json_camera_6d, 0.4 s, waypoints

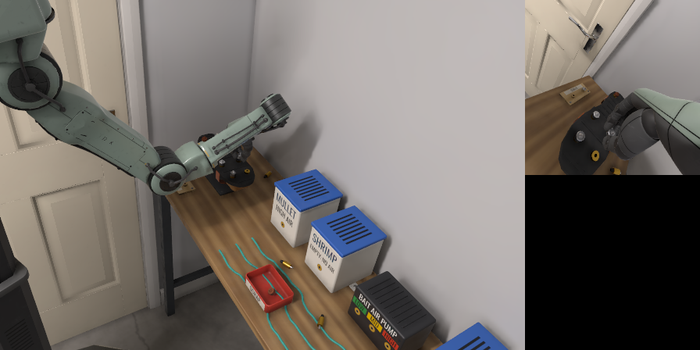R -69 -65 1463, -3 73 68, -66 -53 54, 9, tips 20 42 148, 31 68 150, 8 70 150, -14 51 68. Base. Camera 1014, 9 -78 -62
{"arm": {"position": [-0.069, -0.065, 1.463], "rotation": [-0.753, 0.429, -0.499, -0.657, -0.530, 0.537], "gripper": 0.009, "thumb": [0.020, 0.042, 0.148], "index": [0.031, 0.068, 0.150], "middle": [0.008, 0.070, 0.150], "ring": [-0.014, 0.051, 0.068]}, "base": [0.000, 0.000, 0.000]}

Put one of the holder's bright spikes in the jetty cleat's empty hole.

{"arm": {"position": [-0.043, -0.047, 1.461], "rotation": [-0.550, 0.480, -0.683, -0.830, -0.406, 0.383], "gripper": 0.000, "thumb": [0.021, 0.056, 0.144], "index": [0.030, 0.062, 0.147], "middle": [0.007, 0.062, 0.146], "ring": [-0.014, 0.051, 0.068]}, "base": [0.000, 0.000, 0.000]}
